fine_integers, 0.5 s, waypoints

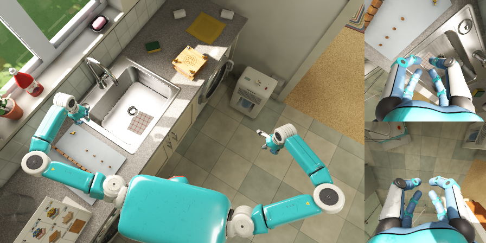R 417 -383 230, 0 0 -100, 50 -86 0, 26, tips 0 -20 123, 20 0 123, 0 20 123, -20 0 123. L 354 587 243, 1 0 -100, 25 97 0, 25, tips 0 19 123, 19 0 123, 0 -19 123, -19 0 123. Base. Camera 13 -58 1438, 34 10 -93, 22 -97 -3
41739,-38338,23037,-30327,-8192,-64,2635,0,-2007,12303,1976,0,12293,0,1968,12277,-1958,0,12280,35417,58671,24271,3909,31054,37,2452,0,1907,12343,1919,0,12316,0,-1884,12294,-1937,0,12332,0,0,0

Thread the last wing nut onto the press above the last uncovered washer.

41728,-38354,23036,-30330,-8192,-69,2660,0,-2004,12261,2002,0,12303,0,2000,12289,-1984,0,12290,32530,68858,13765,-12818,28608,-96,2438,0,1905,12347,1924,0,12355,0,-1919,12257,-1947,0,12328,-8,0,0
